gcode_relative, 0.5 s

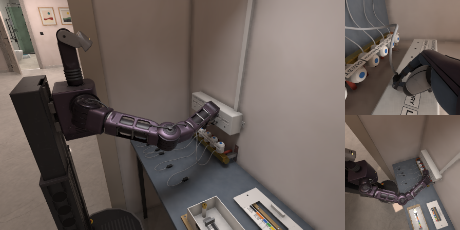R 678 -125 232, 68 5 -74, -8 100 0, 2, tips 15 29 104, 13 50 106, 5 37 53, -9 36 47, -18 35 43. Base. Camera 85 -904 746, 37 82 -44, 91 -42 -2

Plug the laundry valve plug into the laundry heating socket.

G91 G1 X0.4 Y-1.4 Z1.1 A0.0 B0.0 C0.0 S0.0
M100 (thumb) -1.5 0.0 0.0
M100 (index) -0.3 -1.3 -0.6
